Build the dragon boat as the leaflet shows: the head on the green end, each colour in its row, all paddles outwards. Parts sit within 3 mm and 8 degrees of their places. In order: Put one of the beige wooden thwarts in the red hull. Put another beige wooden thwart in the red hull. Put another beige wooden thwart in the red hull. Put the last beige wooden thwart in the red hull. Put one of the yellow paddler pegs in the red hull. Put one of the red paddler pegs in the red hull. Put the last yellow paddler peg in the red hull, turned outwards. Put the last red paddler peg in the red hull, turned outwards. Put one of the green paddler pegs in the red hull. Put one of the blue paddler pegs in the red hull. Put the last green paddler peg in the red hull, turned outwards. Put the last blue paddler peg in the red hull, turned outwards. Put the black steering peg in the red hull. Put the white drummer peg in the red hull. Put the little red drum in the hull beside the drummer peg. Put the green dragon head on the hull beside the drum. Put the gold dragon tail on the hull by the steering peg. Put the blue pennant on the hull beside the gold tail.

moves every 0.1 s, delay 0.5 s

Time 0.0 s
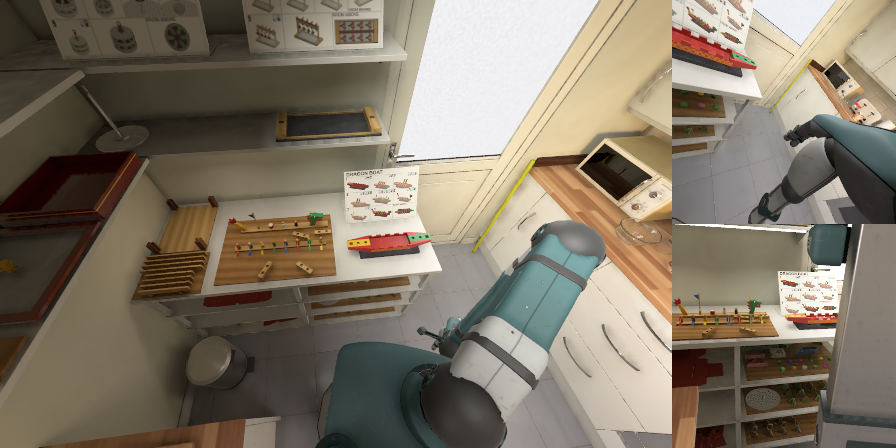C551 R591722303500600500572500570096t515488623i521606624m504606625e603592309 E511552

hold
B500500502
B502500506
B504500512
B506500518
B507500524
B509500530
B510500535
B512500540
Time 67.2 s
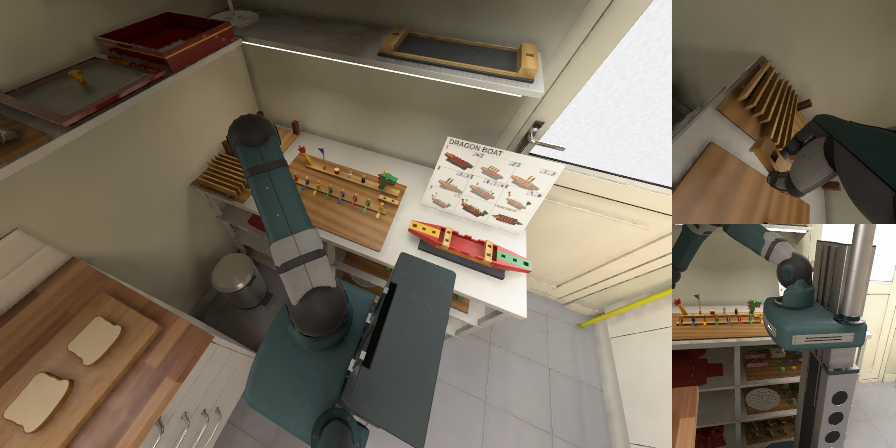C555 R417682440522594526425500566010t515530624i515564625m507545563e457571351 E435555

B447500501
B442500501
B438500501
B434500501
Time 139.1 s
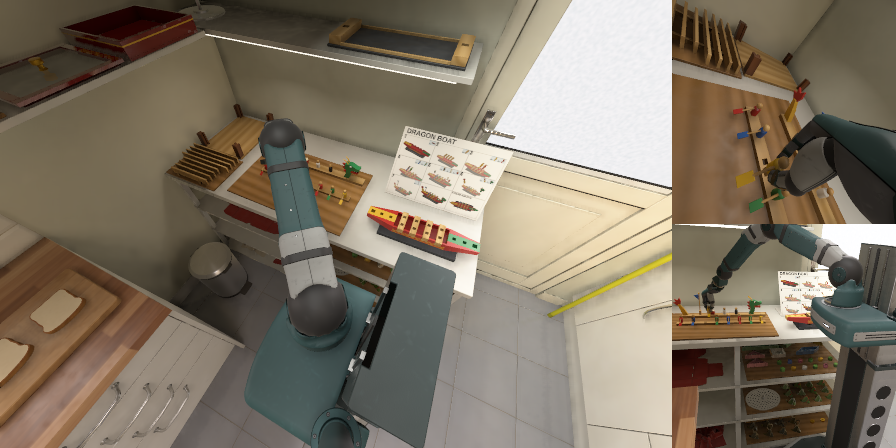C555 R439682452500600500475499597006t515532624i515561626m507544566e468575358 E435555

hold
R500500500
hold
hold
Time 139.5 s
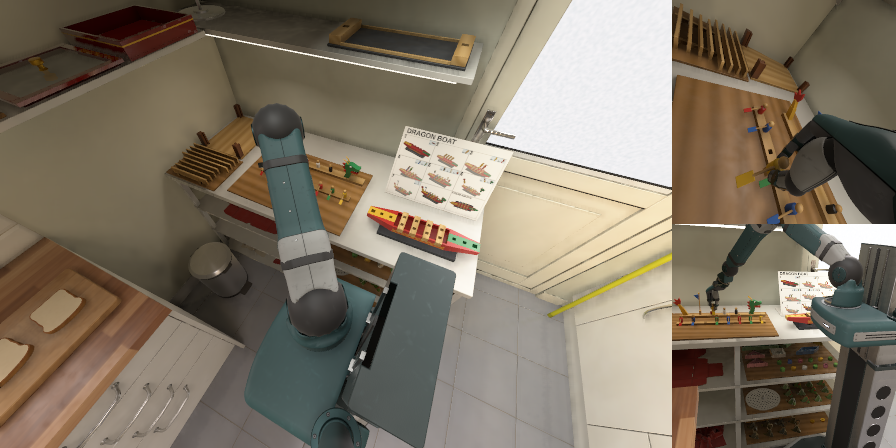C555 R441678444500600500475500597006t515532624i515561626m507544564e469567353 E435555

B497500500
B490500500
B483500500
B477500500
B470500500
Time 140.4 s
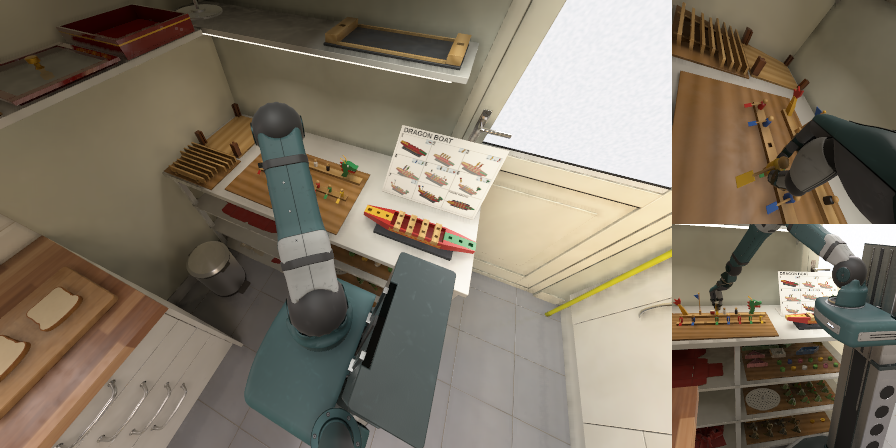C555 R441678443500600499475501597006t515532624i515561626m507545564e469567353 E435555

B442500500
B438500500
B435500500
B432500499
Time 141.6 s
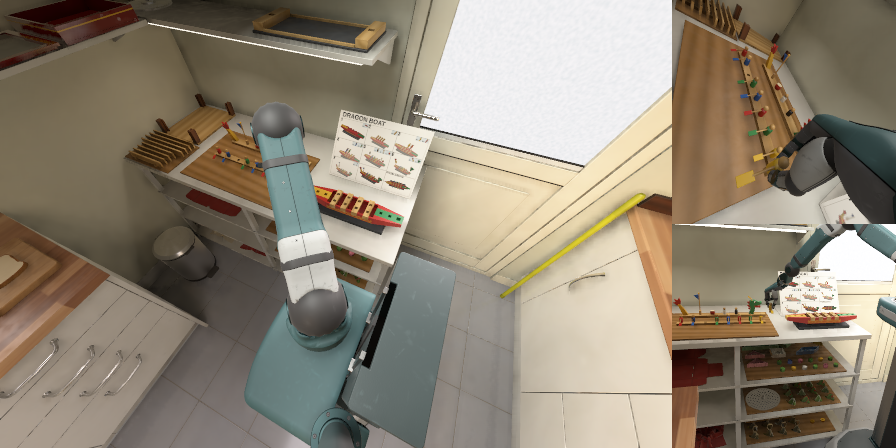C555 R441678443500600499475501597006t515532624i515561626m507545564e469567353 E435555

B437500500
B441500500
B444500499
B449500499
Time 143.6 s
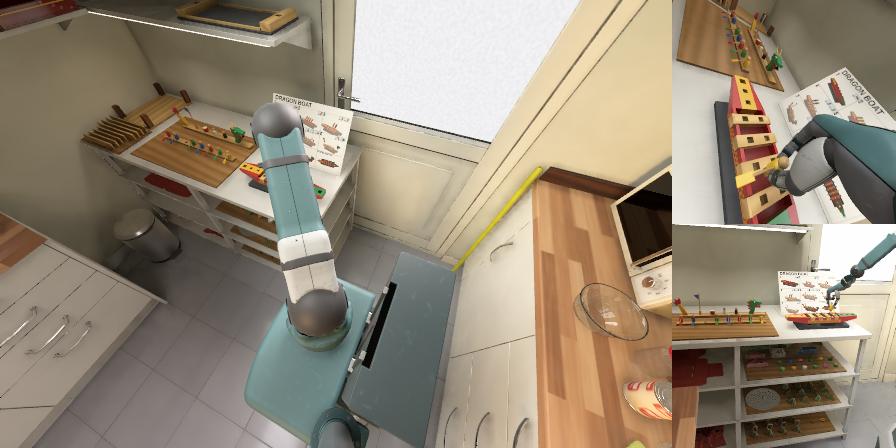C555 R441678443500600499475500597006t515532624i515561626m507545564e469567353 E435555

R498507501
R500504500500500500500
hold
hold
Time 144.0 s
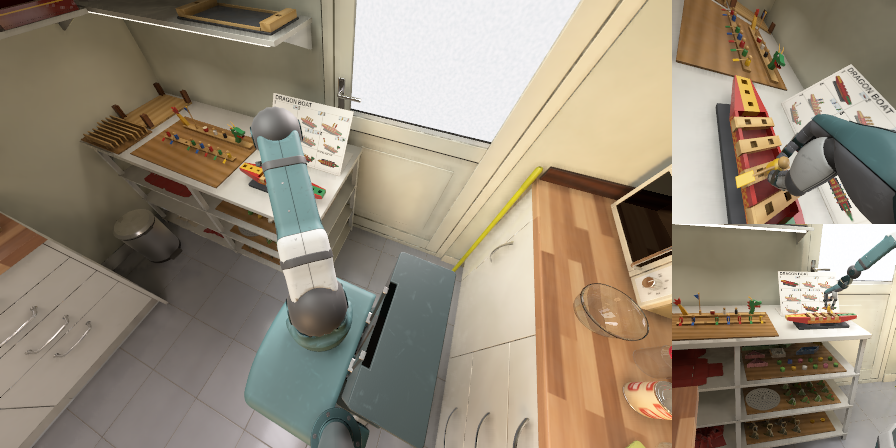C555 R437681445499600495476504597006t515532624i515561626m507545564e467571355 E435555

hold
hold
hold
hold
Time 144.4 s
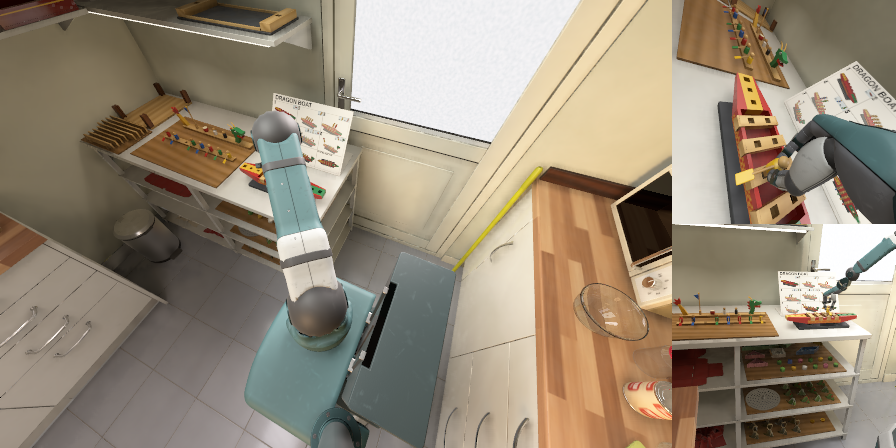C555 R437683445499600495476504597007t516532624i515561626m507546563e467573356 E435555

R500500499500499499500t499507498
R500501499501498499500
R499501499501497498500
R500502499501497498500
R500505499
R500507500
R500505500
R500502500
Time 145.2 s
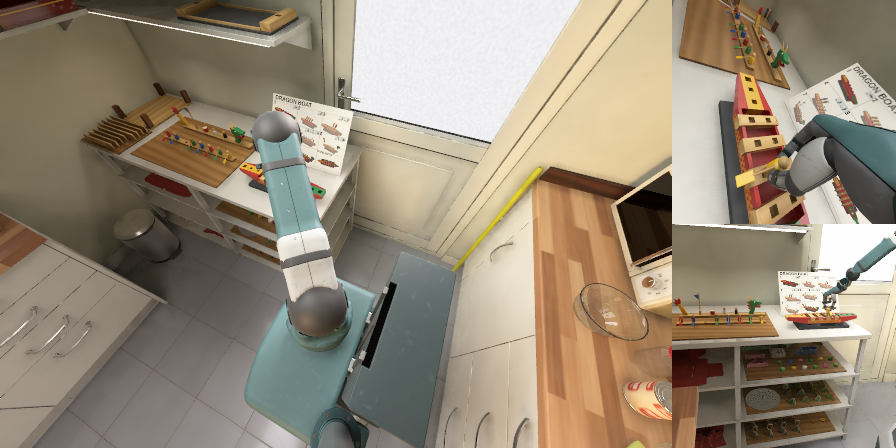C555 R437683445501600496473504596007t515532624i515561626m507546563e467572356 E435555

Rt501507499i501492497
hold
hold
R500502500
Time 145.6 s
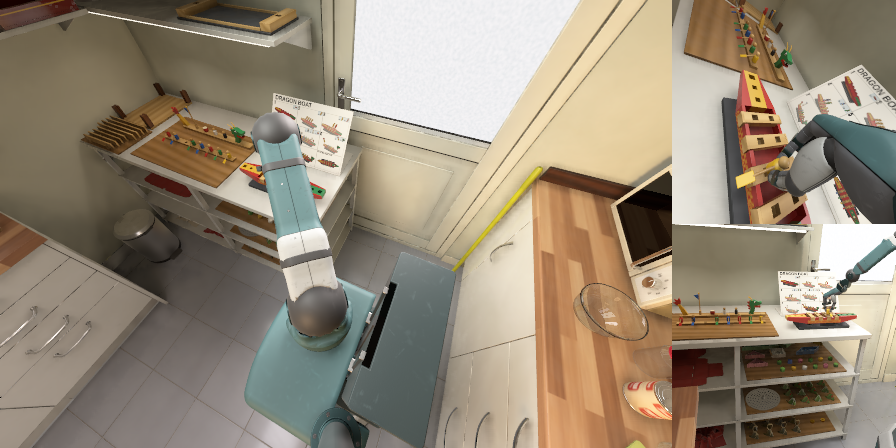C555 R437685445501600497471504596007t515532624i515561626m507546563e466574356 E435555

R501504500
R501505501
R500504500
R500502500
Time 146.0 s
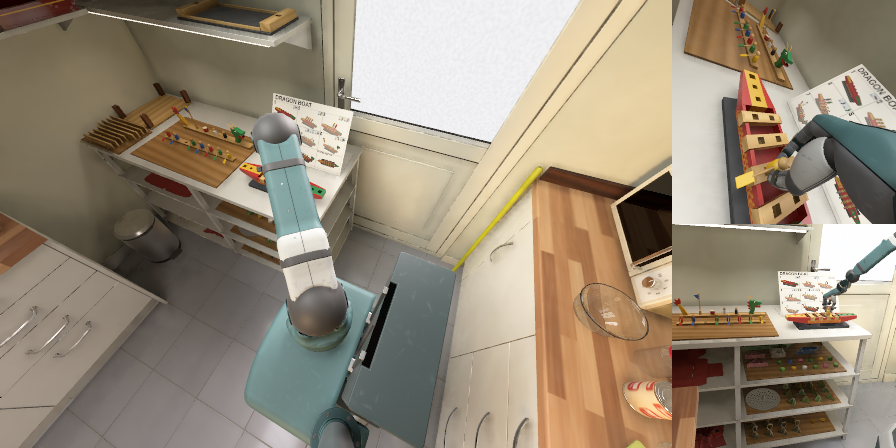C555 R437685445501600497472504596007t515531624i516560625m507546563e466574356 E435555

hold
hold
Rt501504499i501496499
Rt500499500i500500501
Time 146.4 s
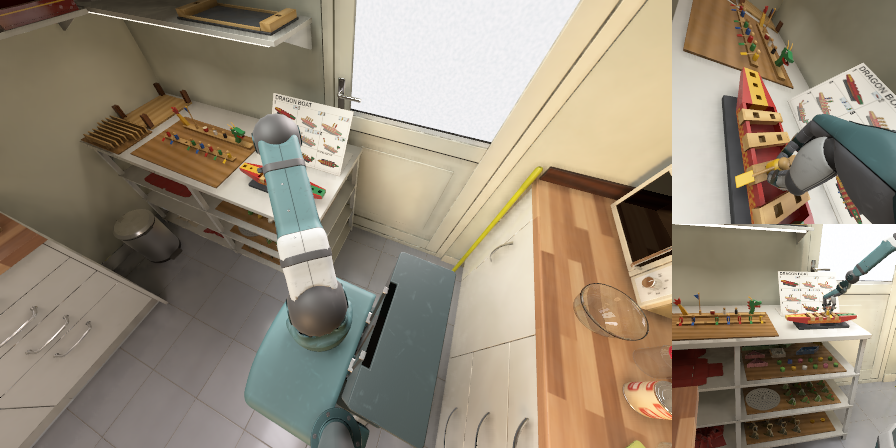C555 R437687445501600497472504596007t515531625i516560625m507546563e466575357 E435555

Rt500498500i500502500
Rt500496500i500504500
Rt500496500i500504499
Rm500500501
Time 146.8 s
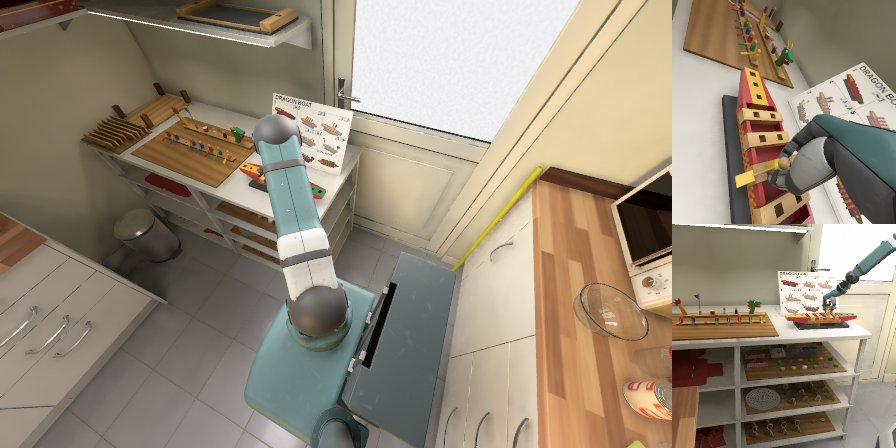C555 R437687445501600497472504596007t515531625i516561625m507546563e466575357 E435555

Rm500499505
Ri499501501m500498507
R500495500m499498508
R500487500i500501500m499499504
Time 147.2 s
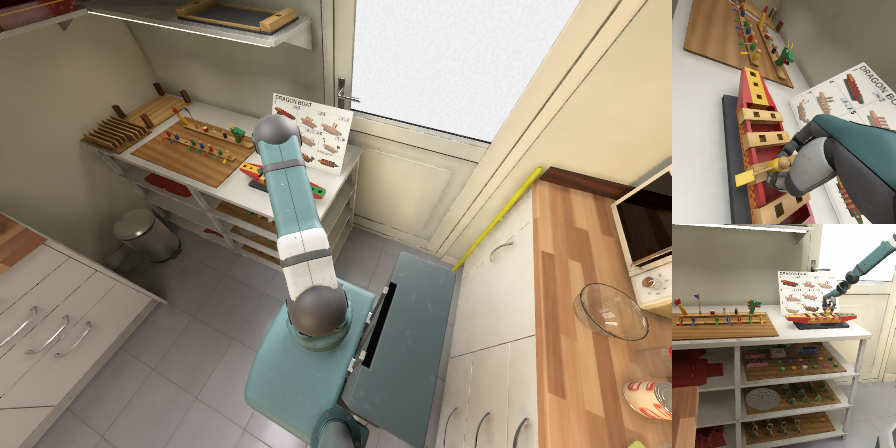C555 R437687445501600497472504596013t515528625i516565625m507546563e466575357 E435555

R500481501m500500503
R499477502m500500502
R500481508m500500502
R500489516501501500500
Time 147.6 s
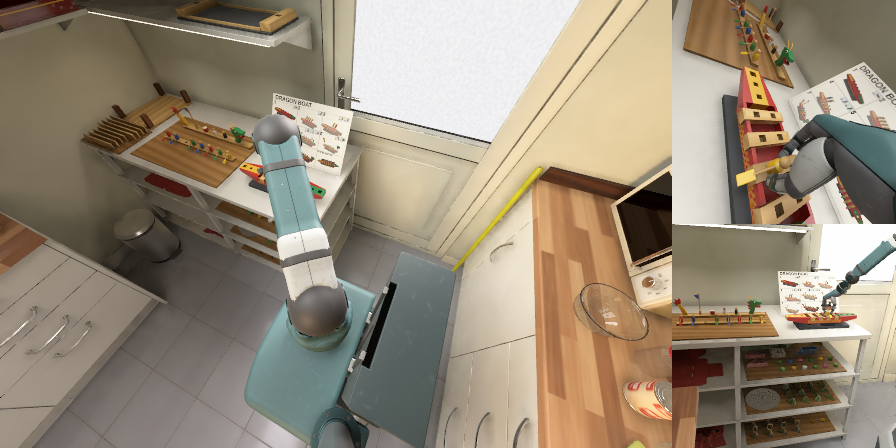C555 R437687445501600497472504596014t515526625i515567626m507543570e466574357 E435555

R501497527m500501501
R501501538502502501500
R502506539502503501500
R503512531
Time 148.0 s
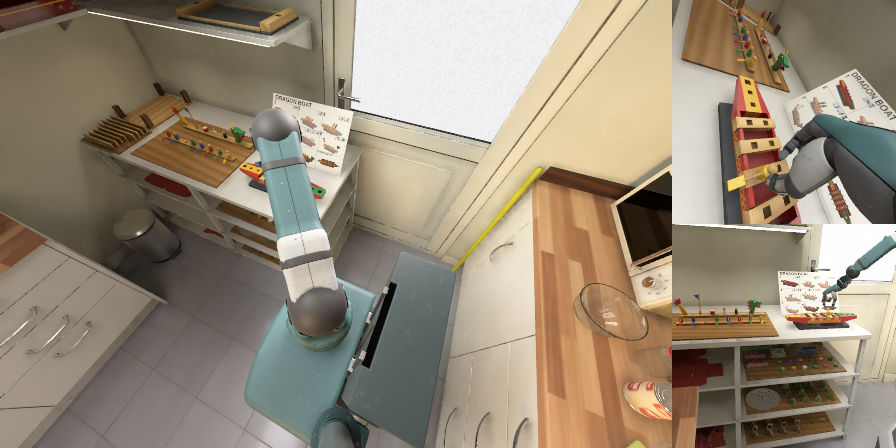C555 R437678447502600497472503596014t515526625i515567625m506543573e467570355 E435555

R502513520502501500500
R501511511
R500507505
R500504502
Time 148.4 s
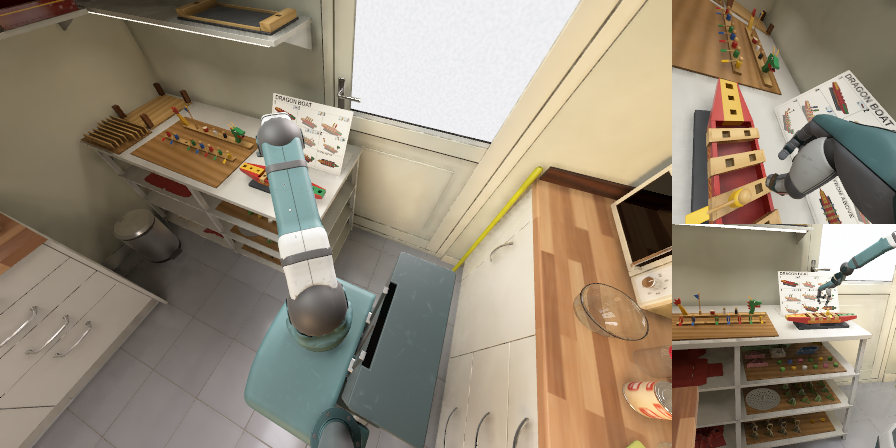C555 R437678461501600498474502597015t515526625i515568625m506544574e468582360 E435555

hold
hold
hold
B501500500
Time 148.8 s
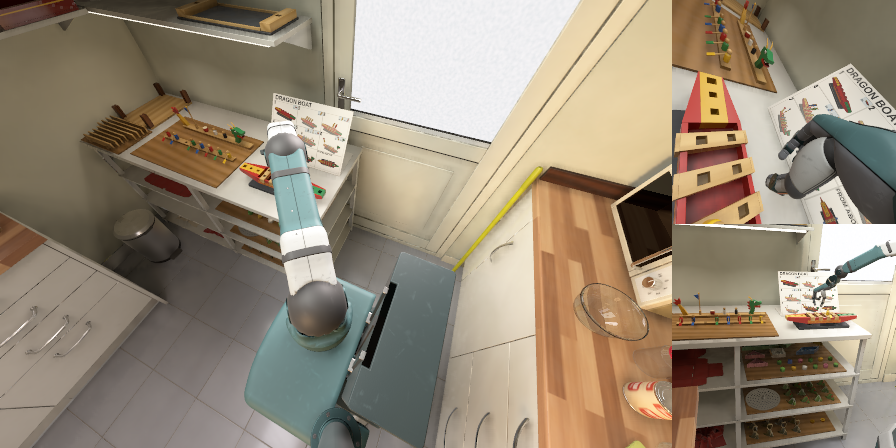C555 R438683467501600500475501597015t515526625i515568625m506544574e468591364 E435555

B505500500
B511500500
R499500500 B518500500
B524500500
B529500500
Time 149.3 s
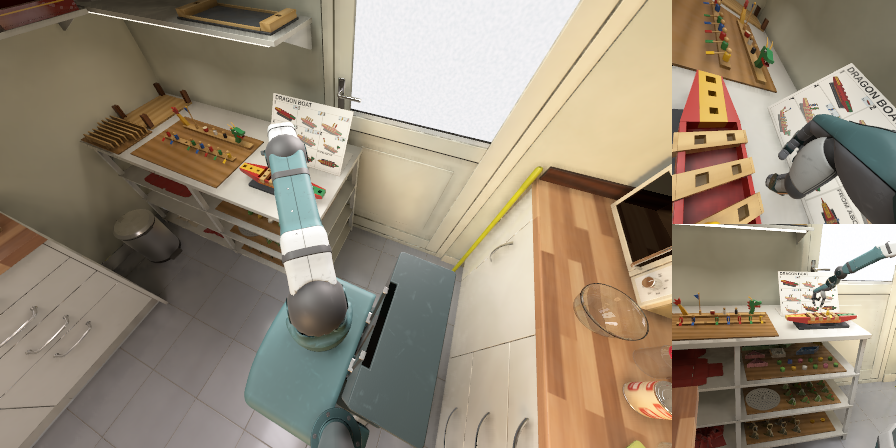C555 R438683467500600500475500597015t515526625i515568625m506544574e467591364 E435555

B534500500
B539500501
B545500501
B549500500
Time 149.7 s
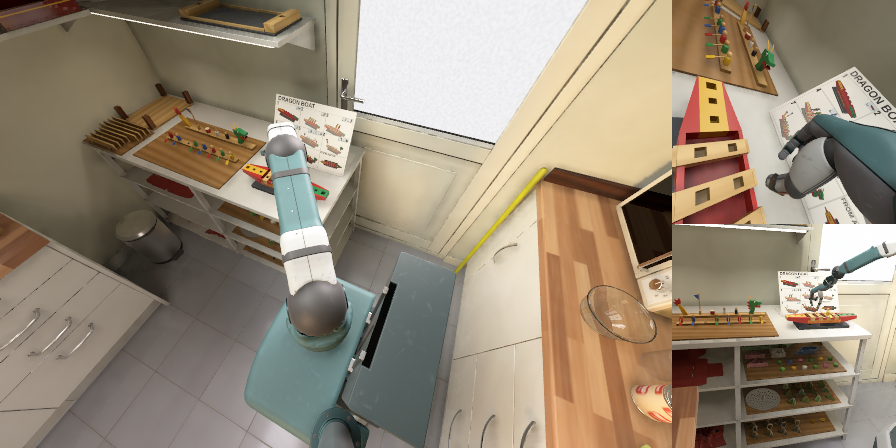C555 R438683467500600500475500597015t515526625i515568625m506544574e467591364 E435555

B554500500
B557500500
B561500501
B564500501
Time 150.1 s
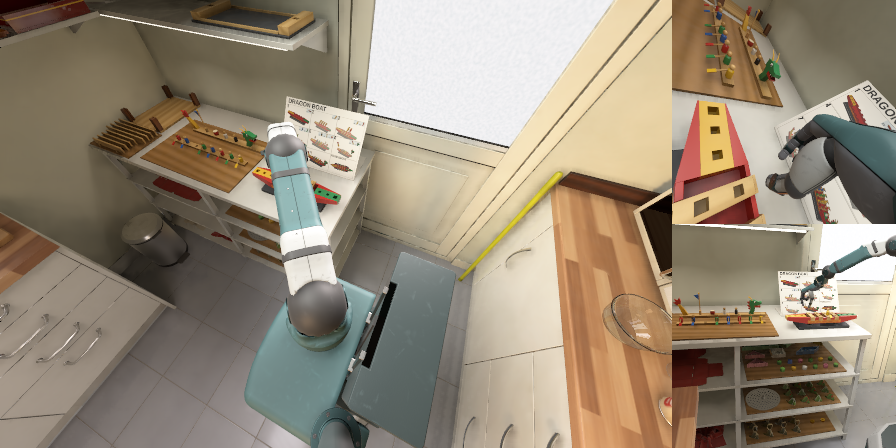C555 R438683467500600500475500597015t515526625i515568625m506544574e467591364 E435555

B568500501
B570500500
B571500500
B572500500
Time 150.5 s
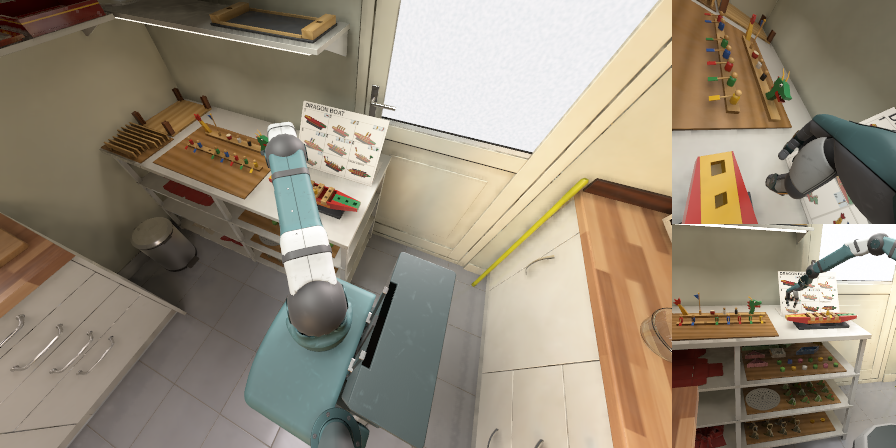C555 R438683467500600500475500597015t515526625i515568625m506544574e468591364 E435555

B574500501
B574500501
B574500501
B572500500
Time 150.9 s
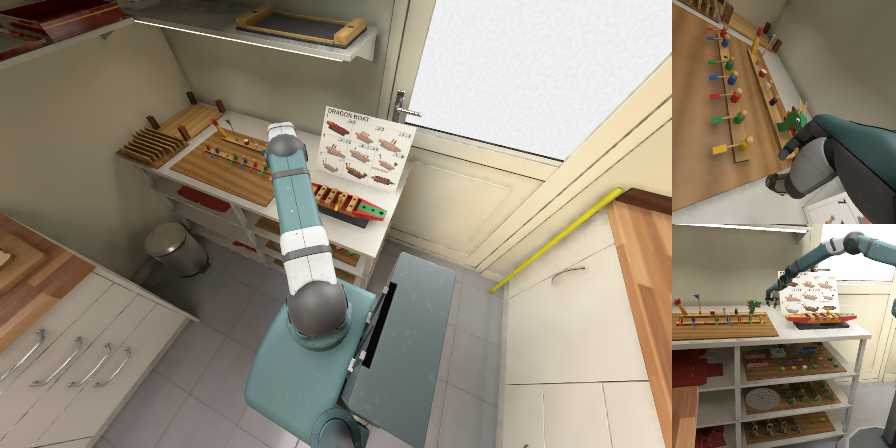C555 R438683467501600500475500597015t515526625i515568625m506544574e468591363 E435555

B571500500
B570500501
B568500501
B566500501
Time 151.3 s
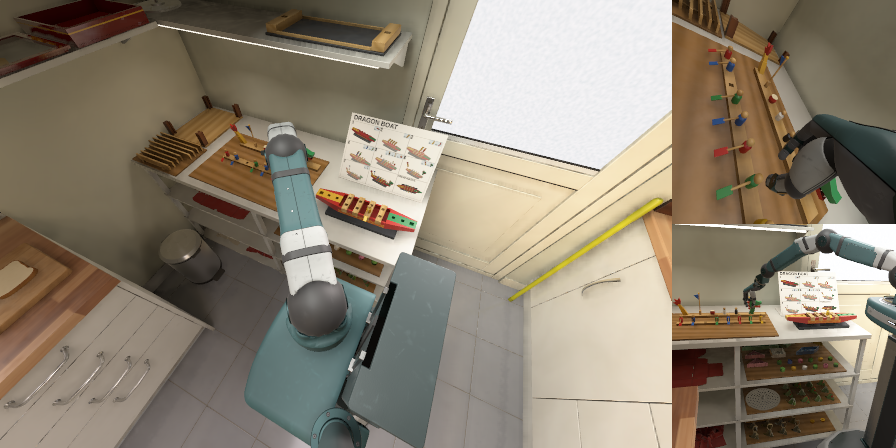C555 R438683467500600500475500597015t515526625i515568625m506544574e468591364 E435555

B563500500
B559500500
B555500500
B551500501
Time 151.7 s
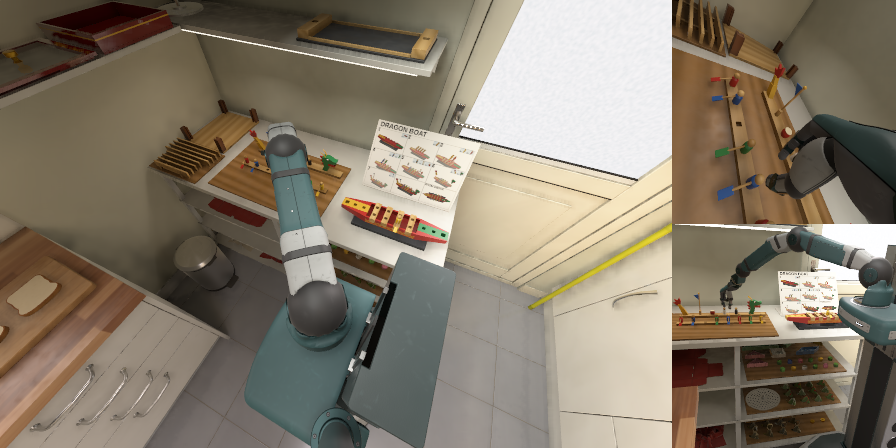C555 R438683467500600500475500597015t515526625i515568625m506544574e468591363 E435555

B547500501
B542500500
B536500500
B531500500
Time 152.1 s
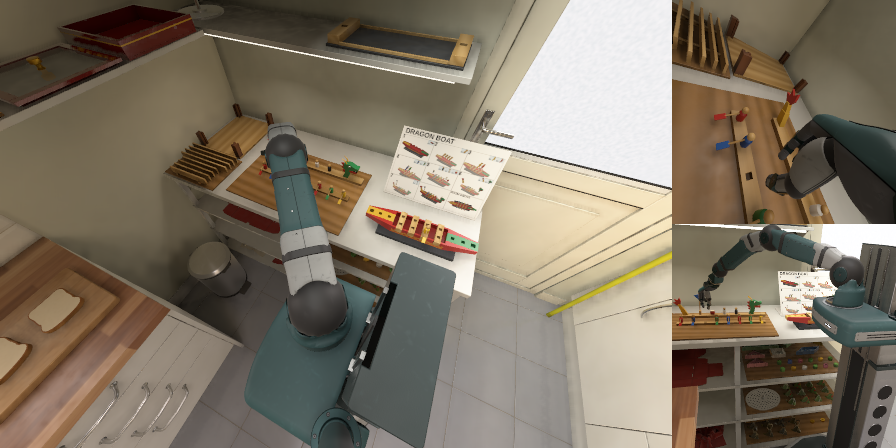C555 R438683467501600500475500597015t515526625i515568625m506544574e468591363 E435555

B526500500
B520500500
B514500500
B507500500
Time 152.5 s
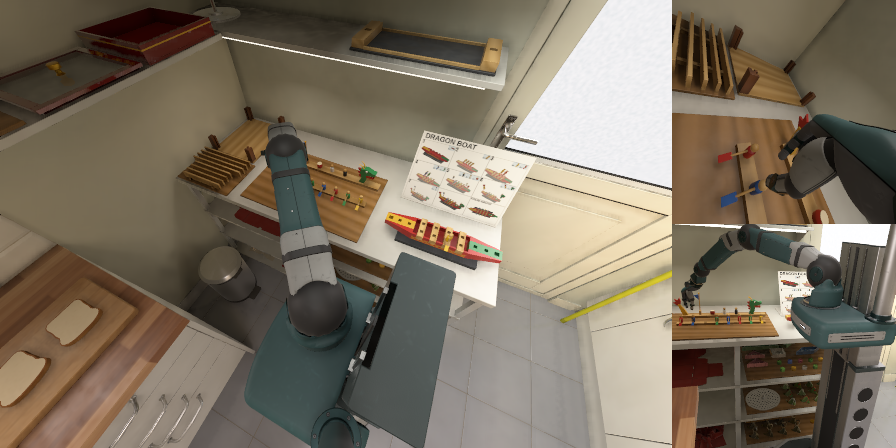C555 R438683467501600500475500597015t515526625i515568625m506544574e468591363 E435555

hold
hold
hold
hold
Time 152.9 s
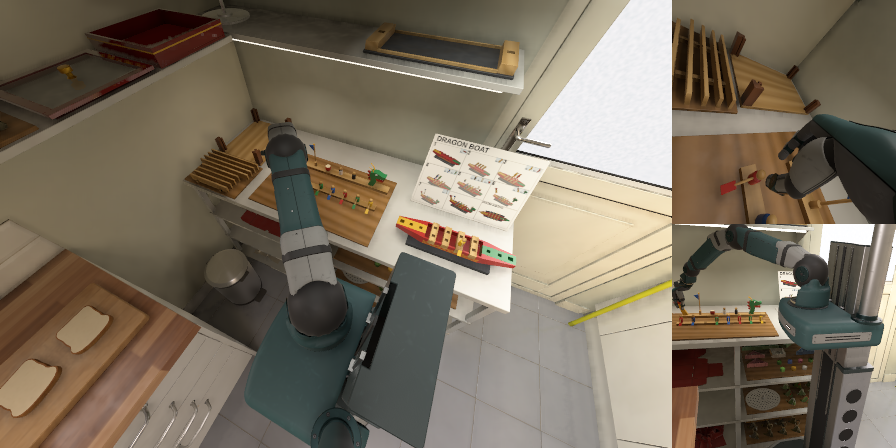C555 R438683467501600500475500597015t515526625i515568625m506544574e468591363 E435555

R501506499t501498500i500502500
R503514498
R504523497t500498500
R504528497
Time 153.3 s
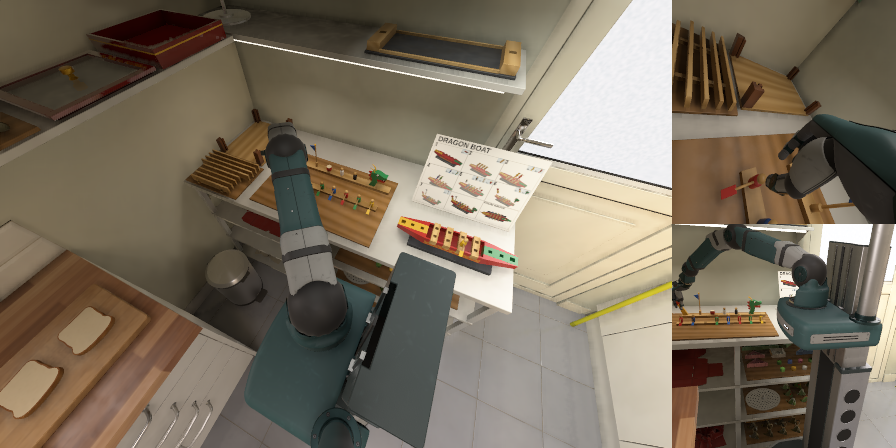C555 R438683467500600500475500597015t515526625i515568625m506544574e468591364 E435555

R503526498
R501520499
R500514500
R500509500
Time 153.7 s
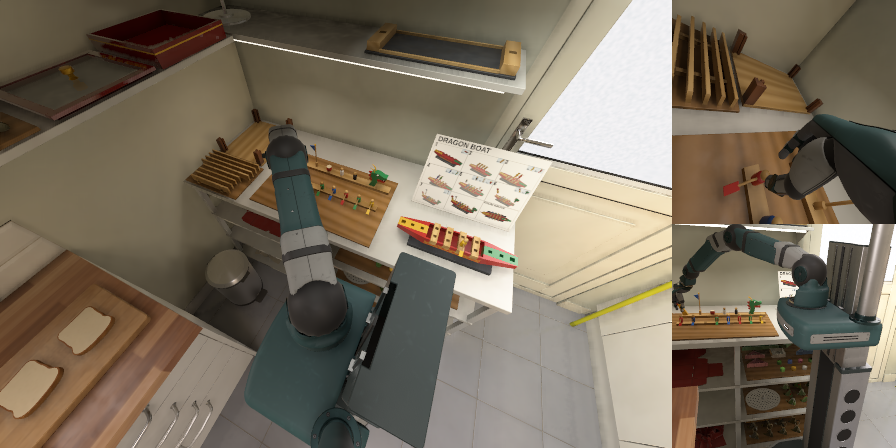C555 R439689466501600500475500597017t515524625i515569625m506544574e468593364 E435555

R500505500
hold
hold
hold
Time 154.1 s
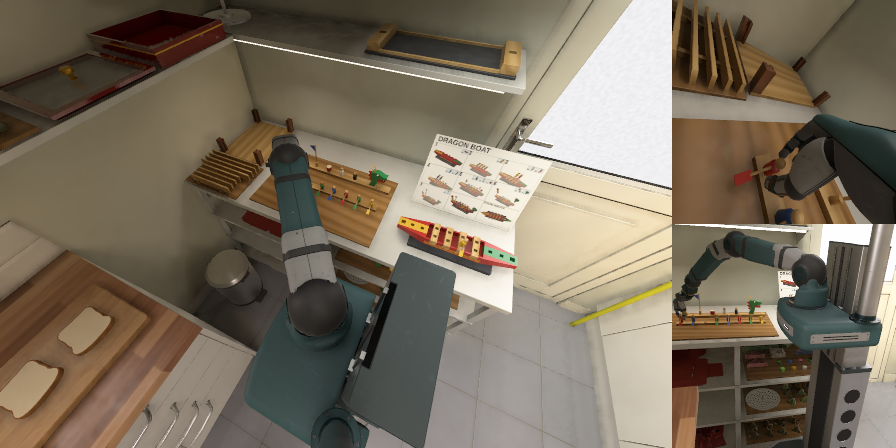C555 R440698466501600500475500597018t515524625i515569625m506544574e468599366 E435555

hold
Rt500506500i500496500
R500500500500501501500
Rt500506500i500496500
Rt500505500i500496500
Rt500505500i500496500
Rt500505500i500496500
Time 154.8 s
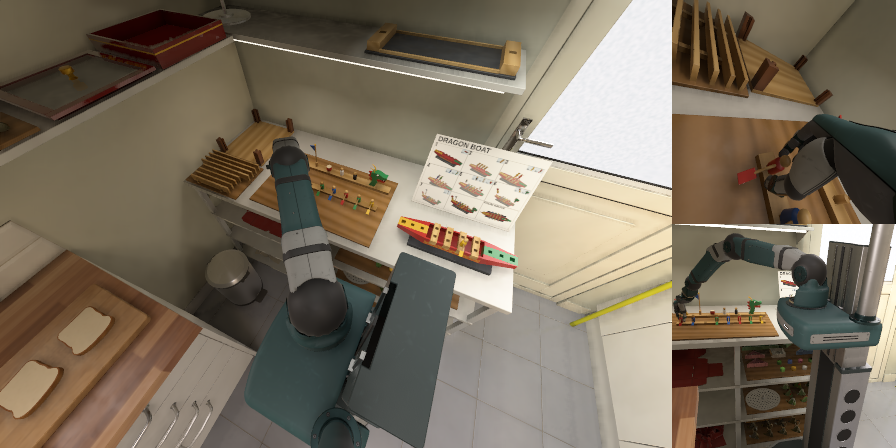C555 R440699466501600500475500597018t515524625i515569625m506544574e468600366 E435555

Rt500501500i500499500
Rt500505498i500495498m500500499
Rt501508497i501492497m500500497
R500495500
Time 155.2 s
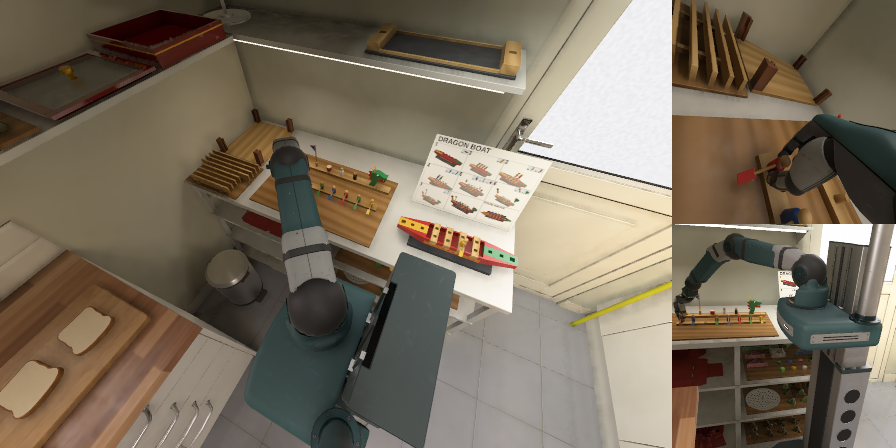C555 R440699466500600500476500597008t515532625i516564625m506544574e468600366 E435555

R500489500m500500497
R500484499m500500497
R499481497m500500497
R499476487500499500500m500500497
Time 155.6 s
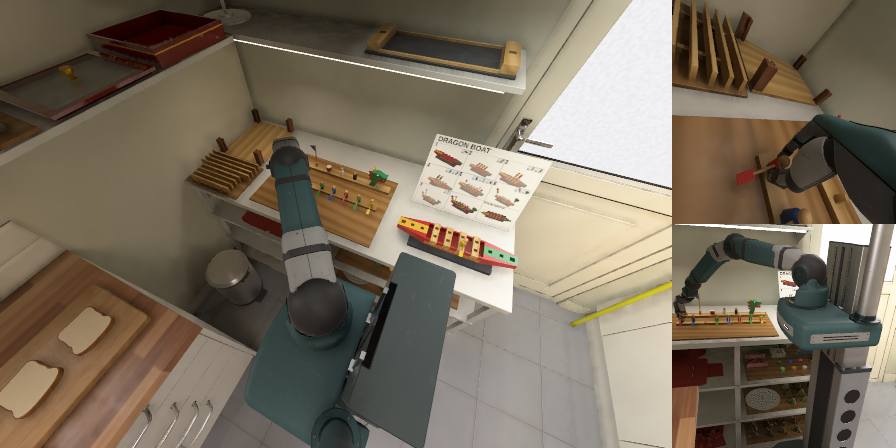C555 R440699466500600500476500597006t515533625i515563625m506544574e468600366 E435555

R499473475
R498472465499498500500m500500497
R497474461499498500500
R497477461499498500500m500500497
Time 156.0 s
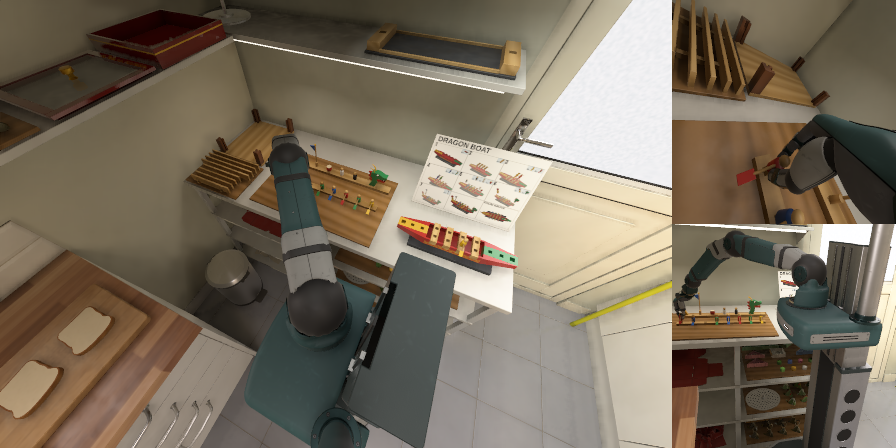C555 R440694466500600500476500597005t515534624i515563625m507544570e468595365 E435555

R498480463499498499500
R498483469499498499500m500501498
R498487477
R498492485499499500500
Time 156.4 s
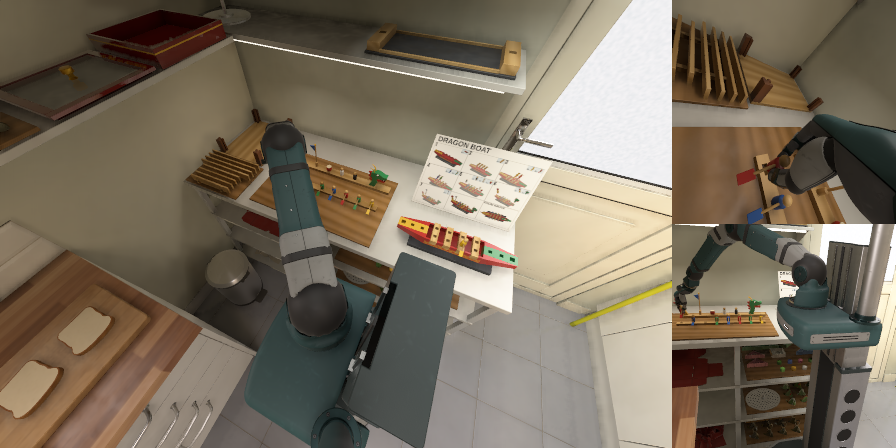C555 R439683454500600501474499597005t515534624i515563625m507544566e468575358 E435555

R499495491
R500498495
hold
hold
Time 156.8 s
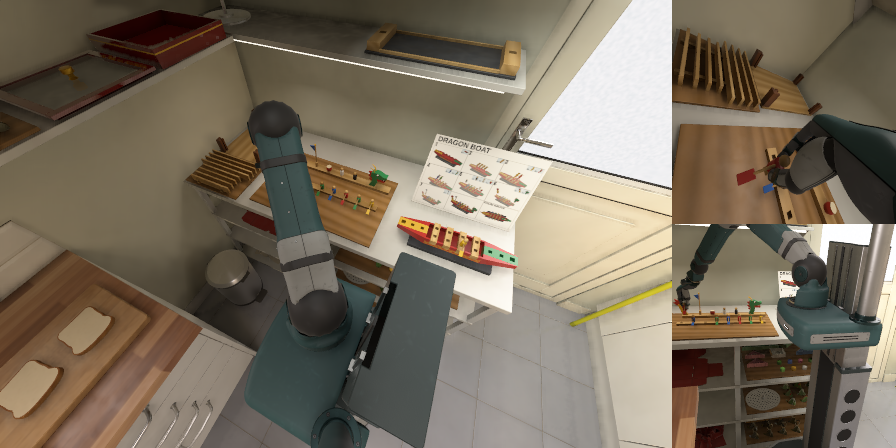C555 R438675440500600501472499596005t515534624i515563625m507545564e468562350 E435555

hold
B499500500
B495500500
R500499500 B490500500
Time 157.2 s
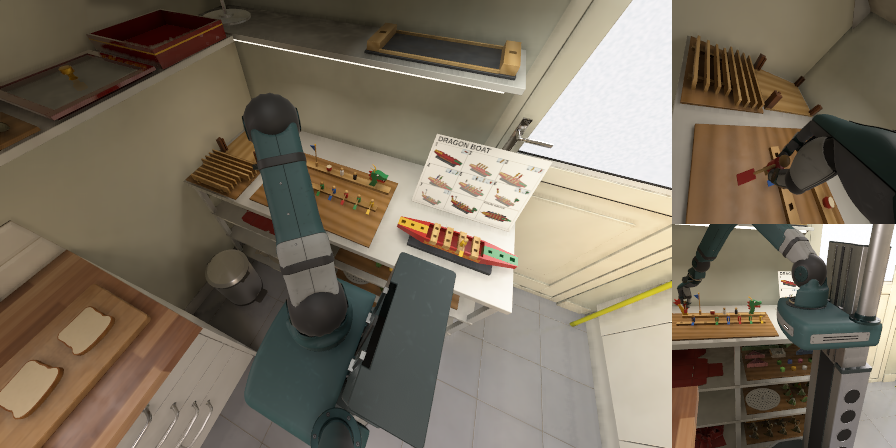C555 R438673436500600500471500596006t515534624i515563625m507545563e468560348 E435555

B484500500
B478500500
B473500500
B468500499
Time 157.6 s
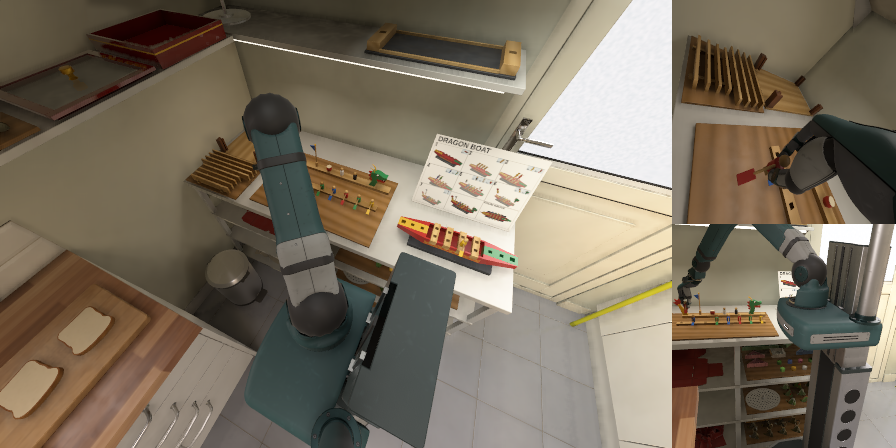C555 R438673436500600500471500596006t515534624i515563625m507545563e469560348 E435555

B463500499
B458500499
B454500499
B450500499
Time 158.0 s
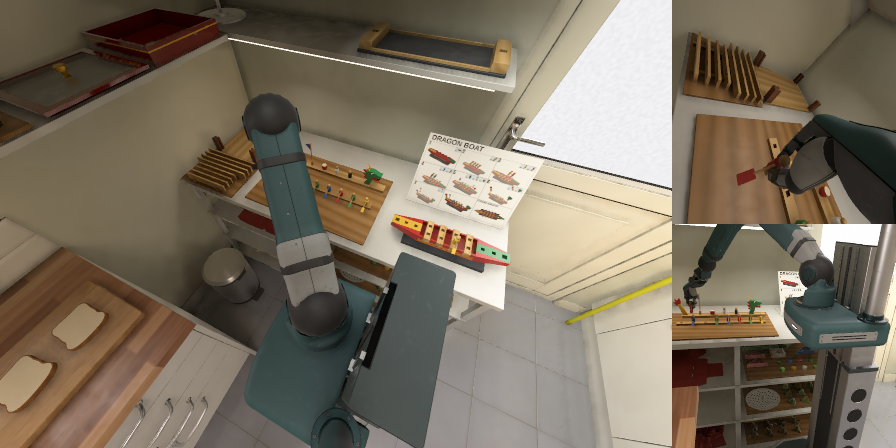C555 R438673436500600500471500596006t515534624i515563625m507545563e469560348 E435555

B446500500
B442500500
B438500499
B436500499
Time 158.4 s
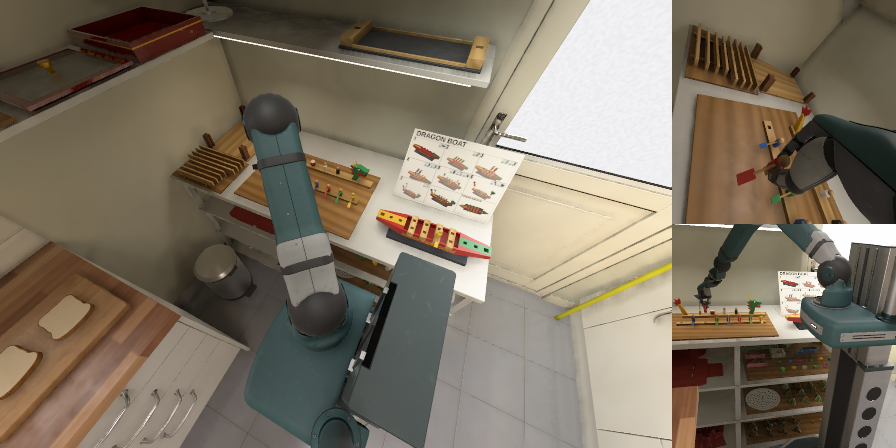C555 R438673436500600500471500596006t515534624i515563625m507545563e469560348 E435555

B433500499
B430500499
B429500499
R500500500 B428500499
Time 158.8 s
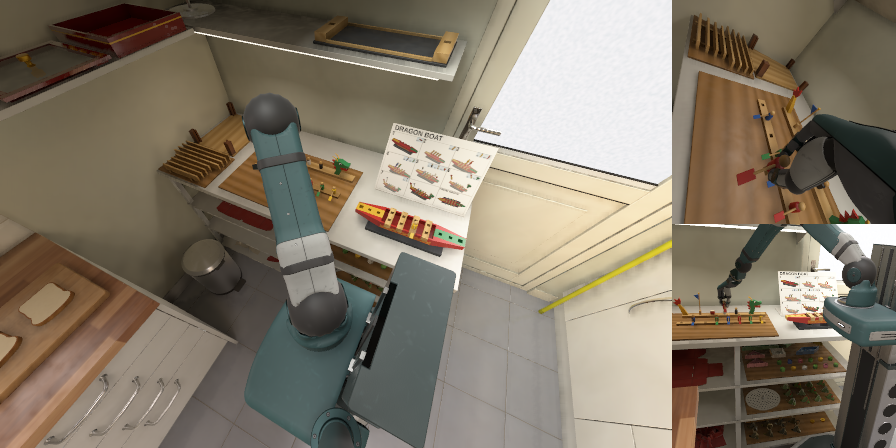C555 R438673436500600500471500596006t515534624i515563625m507545563e468560348 E435555

B427500499
B426500499
B426500499
B426500499
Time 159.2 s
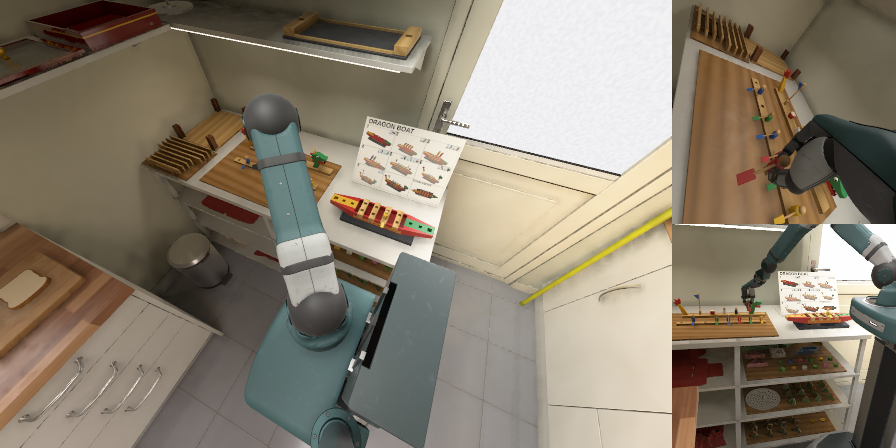C555 R438673436500600500471500596006t515534624i515563625m507545563e468560348 E435555

B427500499
Rt499507498 B427500499
B429500499
B431500499
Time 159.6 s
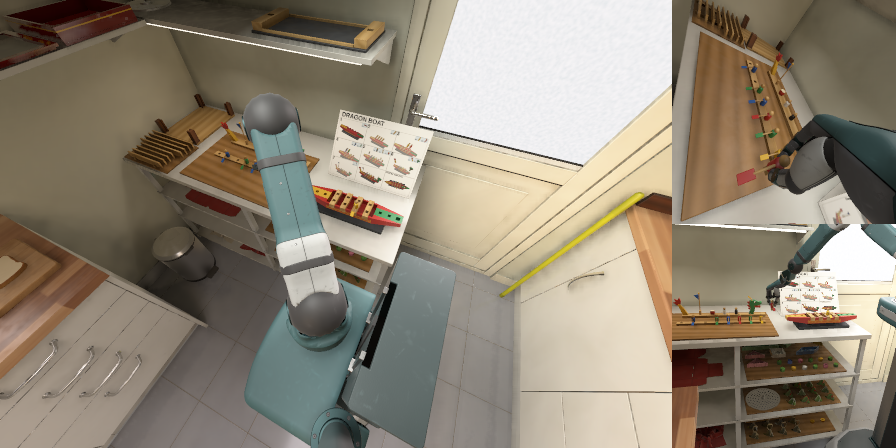C555 R438673436500600500471500596006t515534624i515563625m507545563e468560348 E435555

B433500499
B436500499
B439500499
Rt502507498i501492498 B443500499
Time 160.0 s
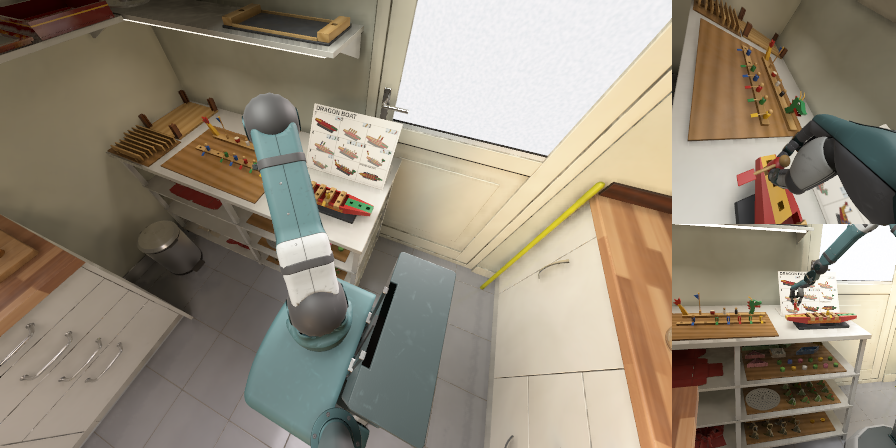C555 R438673436500600500471500596005t514534624i515563625m507545563e468560348 E435555

B446500499
B450500499
B455500499
B459500500
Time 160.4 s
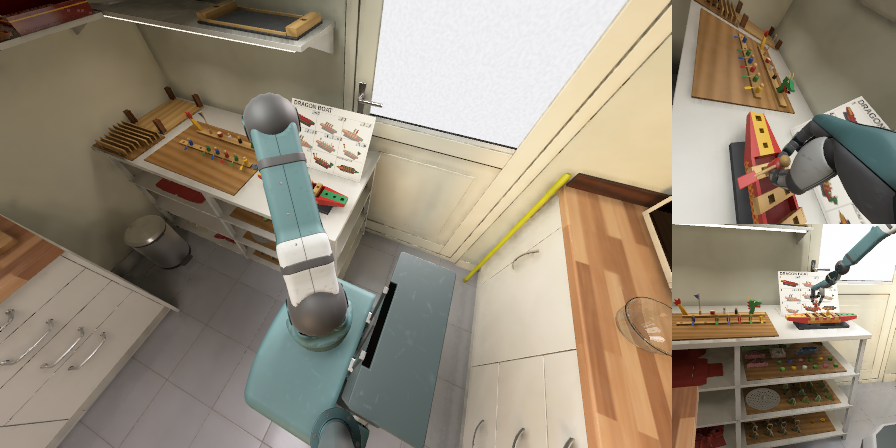C555 R438673436500600500471500596005t514534624i515563625m507545563e468560348 E435555

B463500500
B468500500
B474500500
B479500500
